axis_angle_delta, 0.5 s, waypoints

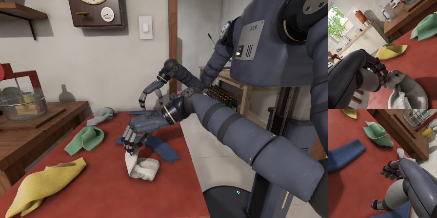R 467 -170 908, 0 0 -100, 98 18 0, 66, tips 15 6 124, 21 87 125, 4 87 125, -12 88 121, -27 88 110. L 505 160 896, 38 5 -92, -91 -13 -38, 0, tips 16 -45 122, 22 -58 126, 4 -56 124, -12 -52 121, -28 -55 109. Base. Camera 417 548 1161, -1 -94 -35, -100 2 -3

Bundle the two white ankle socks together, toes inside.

right position: 0.0 0.0 0.0; gripper: 6.6; thumb: 0.0 0.0 0.0; index: 0.0 0.0 0.0; middle: 0.0 0.0 0.0; ring: 0.0 0.0 0.0; little: -0.1 0.1 0.0
left position: -3.5 -0.2 -2.2; rotation: 0.10 -0.86 -0.50 10.6; gripper: 0.0; thumb: 0.1 -0.9 -0.3; index: -0.1 0.9 -0.3; middle: 0.1 0.2 -0.1; ring: 0.0 0.0 0.0; little: 0.0 0.0 0.0
